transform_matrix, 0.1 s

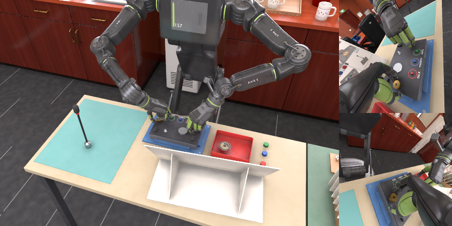R 430 -35 864, 0 0 -100, -57 82 0, 31, tips 15 23 125, 24 70 125, 6 70 125, -10 41 66, -22 39 59. L 427 143 862, -1 1 -100, -70 71 1, 31, tips 15 -24 125, 24 -69 125, 6 -70 125, -10 -40 66, -21 -39 60. Base. Camera 1280 328 1789, -68 -25 -69, -32 95 -2
right matrix: -0.819 -0.574 0.001 0.430 -0.574 0.819 0.001 -0.035 -0.001 0.000 -1.000 0.864; gripper: 0.031; thumb: 0.015 0.023 0.125; index: 0.024 0.070 0.125; middle: 0.006 0.070 0.125; ring: -0.010 0.041 0.066; little: -0.022 0.039 0.059
left matrix: -0.712 -0.702 -0.011 0.427 -0.702 0.712 0.005 0.143 0.004 0.011 -1.000 0.862; gripper: 0.031; thumb: 0.015 -0.024 0.125; index: 0.024 -0.069 0.125; middle: 0.006 -0.070 0.125; ring: -0.010 -0.040 0.066; little: -0.021 -0.039 0.060
base: 0.000 0.000 0.000

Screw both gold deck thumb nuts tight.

right matrix: -0.565 -0.825 0.005 0.430 -0.825 0.565 -0.005 -0.035 0.001 -0.007 -1.000 0.864; thumb: 0.015 0.024 0.125; index: 0.024 0.071 0.125; ring: -0.010 0.041 0.065; little: -0.021 0.039 0.059
left matrix: -0.411 -0.911 -0.004 0.428 -0.911 0.411 0.005 0.143 -0.003 0.006 -1.000 0.862; thumb: 0.014 -0.024 0.125; little: -0.021 -0.039 0.059
